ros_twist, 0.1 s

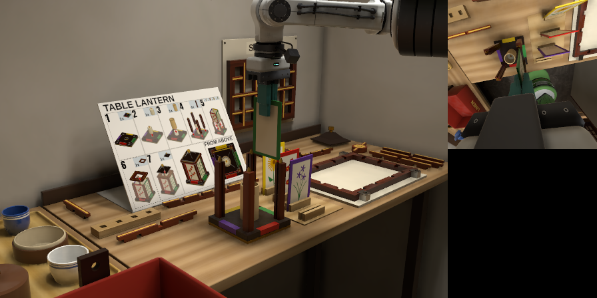R 584 -376 280, 0 0 -100, -67 -75 0, 6. Base. Camera 529 757 511, 13 -95 -28, -99 -14 0

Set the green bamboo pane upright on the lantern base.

twist: {linear: {x: -0.001, y: 0.000, z: -0.019}, angular: {x: 0.00, y: 0.00, z: 0.00}}
gripper: {position: 0.000}
cmd_vel: {linear: {x: 0.000, y: 0.000}, angular: {z: 0.00}}
